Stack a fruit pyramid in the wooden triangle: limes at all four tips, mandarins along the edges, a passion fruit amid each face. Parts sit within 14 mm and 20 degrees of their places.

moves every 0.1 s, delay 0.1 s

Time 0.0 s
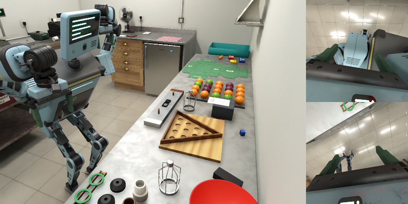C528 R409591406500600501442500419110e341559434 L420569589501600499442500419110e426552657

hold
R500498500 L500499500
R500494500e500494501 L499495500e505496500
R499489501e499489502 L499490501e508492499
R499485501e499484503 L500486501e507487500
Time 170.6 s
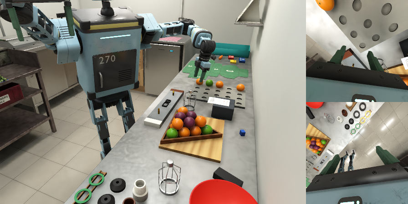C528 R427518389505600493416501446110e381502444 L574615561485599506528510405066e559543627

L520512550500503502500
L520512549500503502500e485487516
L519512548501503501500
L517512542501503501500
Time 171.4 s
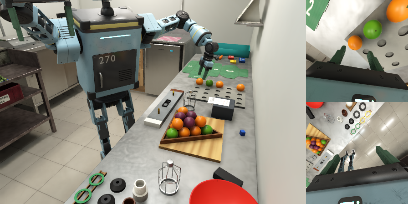C528 R427518389505600493416501446110e381501444 L588624596482598508521512403066e549533637

L501501502
hold
hold
L501504502
L501509503501500500497
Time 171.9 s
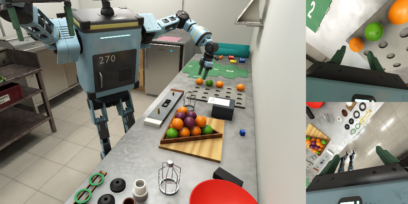C528 R427518389505600493416501446110e381501444 L588624597482598508521512403066e549533637

L499517504
L496523503500500500497
L496523502
L496519502500500500497
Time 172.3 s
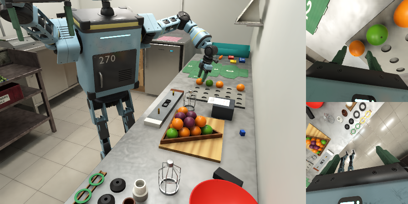C528 R427518389505600493416501446110e381501444 L587632598481598509521512403060e551535635

L497514502
L498508501
L500503500
L500501500
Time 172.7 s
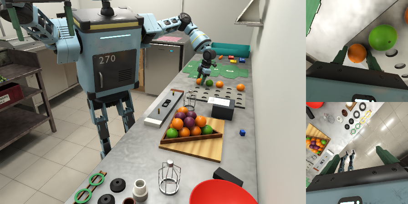C528 R427518389505600493416501446110e381501444 L586637599481598509521513403057e552537635

hold
L500500500500500500492
hold
L500500500500500500492
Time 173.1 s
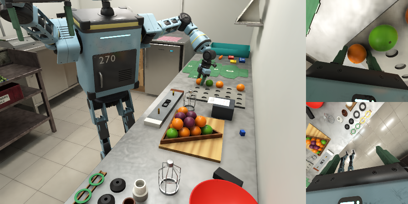C528 R427518389505600493416501446110e381501444 L586638599481598509521513403054e552537635

hold
hold
hold
L500493500500500500492
L500485500
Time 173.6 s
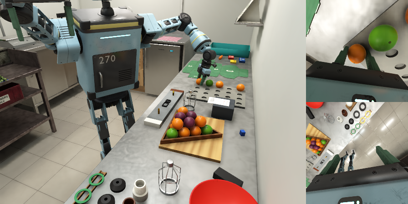C528 R427518389505600493416501446110e381501444 L586638599481598509521513403051e552537635

L501472500
L500462497e487489511
L496460484499500499500
L492466469499501499500
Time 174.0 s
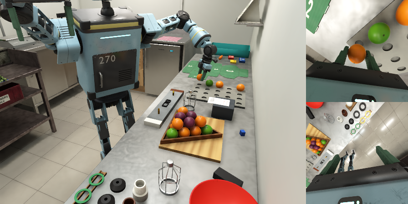C528 R427518389505600493416501446110e381502443 L586624598482598508521512403050e548532639

L489476457500501499500
L488484450499501499500
L487488446499502499500
L486487446499502498500
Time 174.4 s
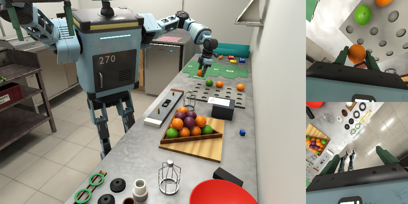C528 R427518389505600493416501446110e381502443 L582615582484598508520511403050e550534636

L486487447499501498500
L486487447498501498500
L486488446498502498500
L487488446499502498500
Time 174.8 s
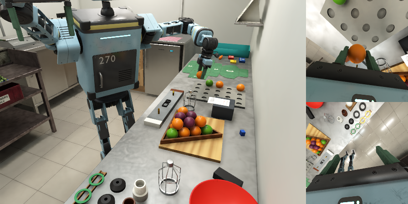C528 R427518389505600493416500446110e381502443 L575609556487599506518508402050e561546623

L486487446499501498500
L486487446498501498500
L486487447498502498500e514522451
L487488447499502498500e511518447
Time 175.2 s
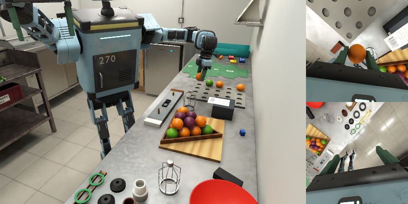C528 R427518389505600493416500446110e381502443 L570604535490599505516507401050e567556609

L487490446499502497500e508515444
L485494445499502497500
L485495446498501498500e501506445
L486495446498501498500e499498447
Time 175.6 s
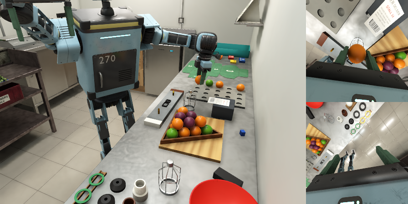C528 R427518389505600493416500446110e381502444 L563600509493600504513505401050e570564579

L486497446498502498500e496492448
L485498446499502498500e492490448
L486496445498501497500e488491448
L486497445498501498500e484495449
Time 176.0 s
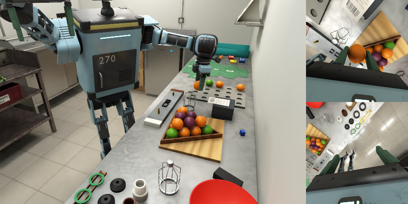C528 R427518389505600493416500446110e381501444 L557599489496600502511503401050e569561561

L486499446499502498500
L486499447499502498500
L488503454
L490507463498501499500
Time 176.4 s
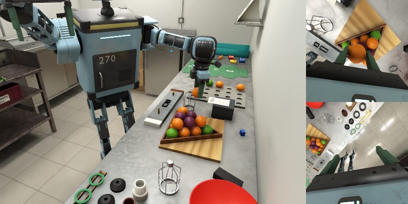C528 R427518389505600493416500446110e381501444 L551598465499600501509501400050e560559539

L494508475
L497506486499500499500
L499503494
hold
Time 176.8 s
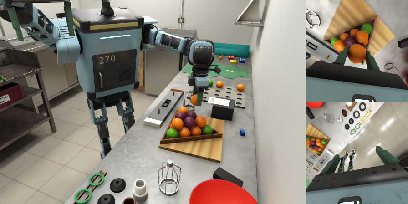C528 R427518389505600493416501446110e381501444 L548600453500600500509500400050e552558529

hold
L500505500
L499511500
L499520500
